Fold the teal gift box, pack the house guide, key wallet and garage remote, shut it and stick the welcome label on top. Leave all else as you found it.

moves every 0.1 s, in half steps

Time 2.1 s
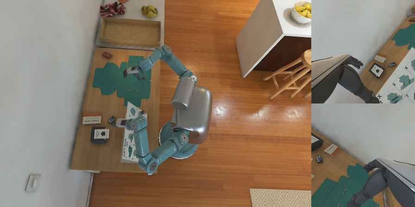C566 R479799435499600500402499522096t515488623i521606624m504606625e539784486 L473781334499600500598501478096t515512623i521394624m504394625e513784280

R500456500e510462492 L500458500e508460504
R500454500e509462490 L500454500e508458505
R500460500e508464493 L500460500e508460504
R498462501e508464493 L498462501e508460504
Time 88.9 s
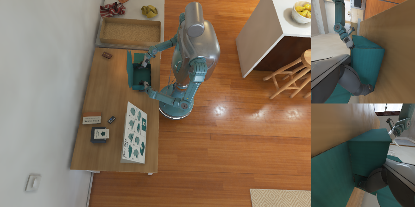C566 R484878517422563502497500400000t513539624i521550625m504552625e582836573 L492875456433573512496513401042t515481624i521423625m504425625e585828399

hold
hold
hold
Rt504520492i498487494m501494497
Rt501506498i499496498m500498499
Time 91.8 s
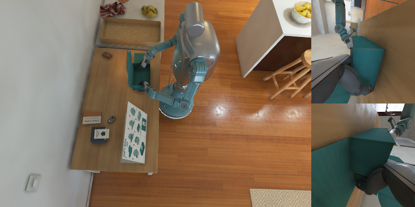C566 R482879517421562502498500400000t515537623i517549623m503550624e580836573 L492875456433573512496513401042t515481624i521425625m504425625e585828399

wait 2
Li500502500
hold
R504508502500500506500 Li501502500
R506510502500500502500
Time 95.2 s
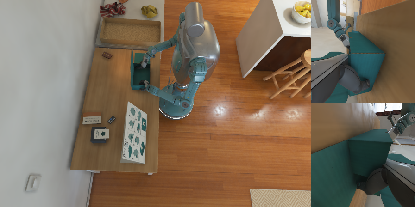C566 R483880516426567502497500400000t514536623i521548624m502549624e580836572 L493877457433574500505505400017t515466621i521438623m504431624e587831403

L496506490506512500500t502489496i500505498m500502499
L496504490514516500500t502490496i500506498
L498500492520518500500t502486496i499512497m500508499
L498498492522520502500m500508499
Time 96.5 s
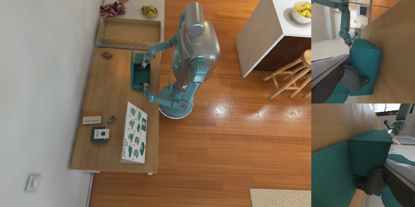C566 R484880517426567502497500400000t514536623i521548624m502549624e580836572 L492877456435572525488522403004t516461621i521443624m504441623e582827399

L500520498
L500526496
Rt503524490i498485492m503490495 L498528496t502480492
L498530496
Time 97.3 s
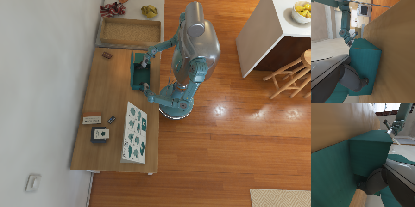C566 R484880517426567502497500400000t514536623i522547623m502549624e580836572 L492877456435572525489523403004t515461621i521443624m504441623e582828399

L498514498
L498500498
L498496498
Ri498485491 L498496498502504506500
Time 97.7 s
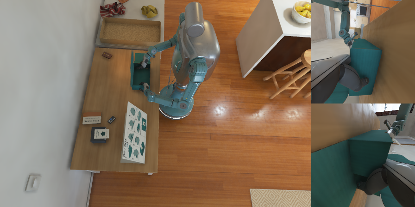C566 R484880517426567502497500400000t514536623i522547623m502548624e580836572 L492877456435572524488522403004t516461622i521443624m504441623e582827399

L498502500498500504500
L498512502494496502500
Ri499486492 L500518502488492502500
L500522504484488502500
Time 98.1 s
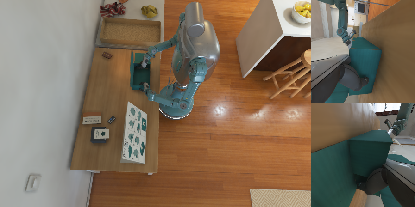C566 R484880516426567502497500400000t514536623i520548623m502548624e580836572 L492877456434573518492517402004t516460621i521442624m504440623e583827398

L500524506482484500500
Ri498484491 L500526506482484500500
L500526504486488502500
L498524504490492500500
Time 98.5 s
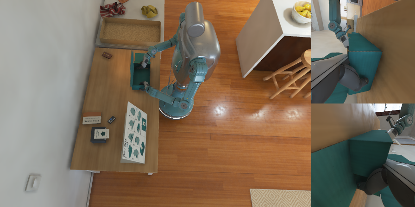C566 R484880517426567502497500400000t514536623i521548623m502548624e580836572 L492878456433574504502507400004t514460621i521442624m504440623e585828399

R502512502i499485492m503490494 L498524502
Re506500500 L498524500496498498500
hold
Rm502491495
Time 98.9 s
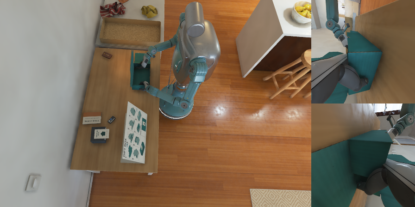C566 R484880517426567502497500400000t514536623i520548623m504549624e580836572 L492878456432574501504505400004t513460621i521443624m504441623e585829400

L498522500500502498500t504484493i499512495m500504499
Rt504524489m500494497 L498512498506508498500t504487495i499510496m500503499
Rm497497499 L498502496514516498500t504490496i500508497m500502500
L498498494522522500500t503491497i500506498m500501500
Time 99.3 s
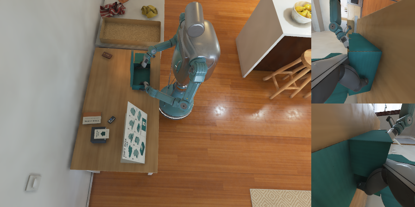C566 R484880517426567502497500400000t514536623i520548623m506549624e580836572 L492877456433574509498510401005t514461622i521443624m504441623e584827397

Rt505524490m499494497 L498498492528524502500t502492498
Rm500492496 L498504494522518504500t501493498i500505498m500501500
L498512496512510504500t501491497i500507498m500503499
L498518498t500491497
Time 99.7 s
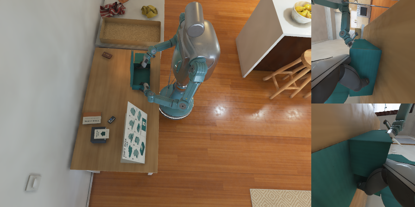C566 R484880517426567502497500400000t514536623i520548623m506549624e580836572 L492877456435571526487524404006t515463622i521443624m504441624e581826397

L498524496498502502500t500491498i499505499m500502500
L498528496t501491498
L498530496
Lt502492498i500506498
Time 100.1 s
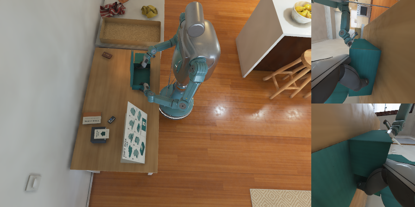C566 R484880517426567502497500400000t514536623i520548623m506549624e580836572 L492877456435572525488523403005t514462622i520443624m504441624e581826397

L498528496
Rt506524490m499493497 Lt503492498
hold
hold
L498514496502504506500t501496499i500503499m500501500
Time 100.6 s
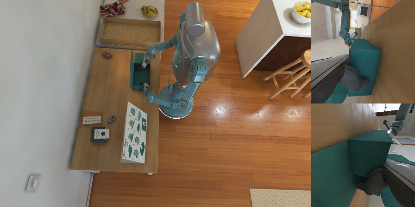C566 R484880517426567502497500400000t514536623i520548623m504549625e580836572 L492878456436572525488523403006t513463623i521443624m504441624e581826397

Rt507524490m500492496 L498502496t500499500i500500501m500500501
L498496498494500506500t500501500i500499500m500499500
L498492500486492504500t500501500i500499500m500498500
L498488502482486502500t500502500i500498499m500498499
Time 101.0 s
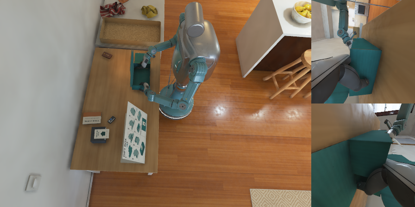C566 R484880517426567502497500400000t514536623i520548623m503549624e580836572 L492877456435573520491518402009t514464623i521440625m504439625e581825395

L498486506482482502500t500503500i500498499m500497499
L498488504488488502500t500510501i500491500m500491500
Lt501512501i500487500m500488500
Rm502492495 Lt501510501i500491501m500492501
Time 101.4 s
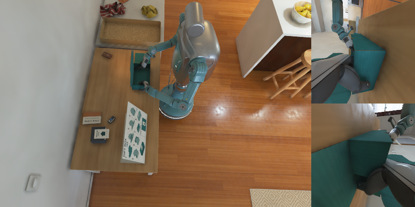C566 R484880517426567502497500400000t514536623i520548623m503549624e580836572 L492874456433574507499509400027t514472624i521431625m504430625e582825394

Lm500497500
L500502502t501503500
Lm500501500
L500502520
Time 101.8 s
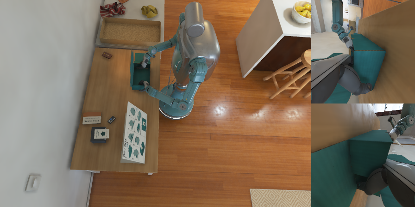C566 R484880517426567502497500400000t514536623i520548623m503549624e580836572 L492875456433574507499509400036t515478624i521428625m504428625e582825394

L500504552
R502512500 L500506556
R502512494 L500504524
R504510482m501494497 L500502494t501494500
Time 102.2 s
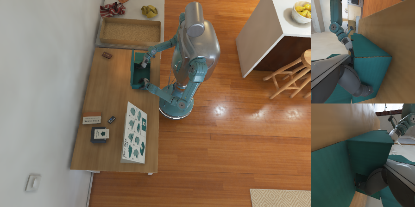C566 R484881516426567503497500400000t515536623i520549624m504547623e580836571 L492875463433574507499509400042t514484624i521428625m504428625e581827399

R504510470 L500502478t502491500
R506510464e496504482 L498502470t502492500
R506510462500500500500e492502488 L498502466500502500500
R506510466e492500492 L498502470
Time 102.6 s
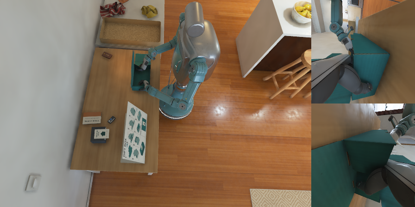C566 R484881510426567503496501400000t516536623i520549624m504546623e580837568 L492875457433574508498509400035t515478625i521428625m504428625e582825395

R504510472e492500494 L498502476
R504510482i500482491m501496498e494500498 L498500486
Re498500500
R504510494
